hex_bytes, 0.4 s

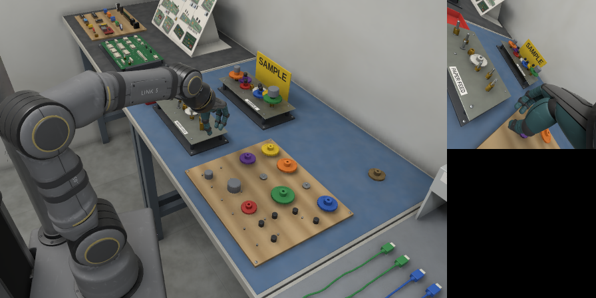R -17 574 777, 0 100 0, 67 -1 74, 21, tips 13 23 105, 20 56 106, 6 56 105. Base. Camera 669, 1 64 77, 100 -1 0

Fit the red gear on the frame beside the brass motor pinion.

3D361C9358057FD83EBD5800800800800800800800800800800800800
